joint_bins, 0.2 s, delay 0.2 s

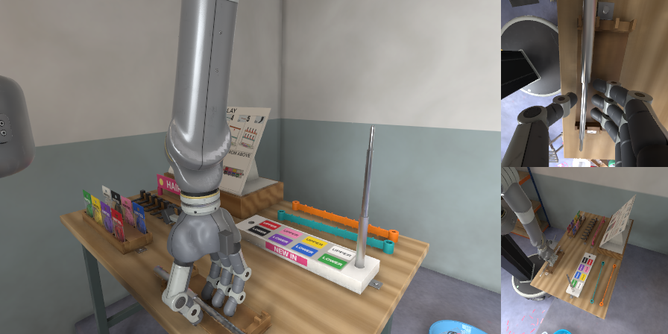R joints 35 53 4 136 22 -10 -21, 330 -161 30, 0 0 -100, 89 -46 0, 25, tips 0 -25 176, 30 23 178, 0 23 178, -30 23 178. Torso joints 868. Base. Camera -41 -343 375, 93 26 -25, 26 -96 -1

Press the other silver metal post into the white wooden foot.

128 128 128 128 128 128 128 35 128 130 128 128 125 128 128 125 128 128 125 128 128 128 128 128
